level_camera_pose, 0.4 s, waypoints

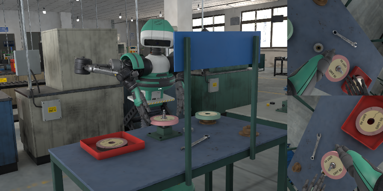R 48 301 1454, 88 39 28, -22 84 -49, 22, tips 55 104 75, 27 144 97, 0 138 116, -16 124 115, -39 121 88. L 135 296 1508, -75 37 -54, -51 -85 12, 19, tips 56 -103 75, 27 -143 97, 0 -132 120, -13 -129 112, -40 -123 85. Base. Camera 475, -1 17 99, 100 4 0
R512575614588539528478584451022t500500500i500500500m500500500r500500500l500500500 L534574627425537446449415512019t500500500i500500500m500500500r500500500l500500500 B500500500

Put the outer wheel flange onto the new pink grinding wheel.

R501564607583545533480580443029i500500499m504515486r498519485l499502497 L544564632424544452443420518029t501500500m505481484r496485486
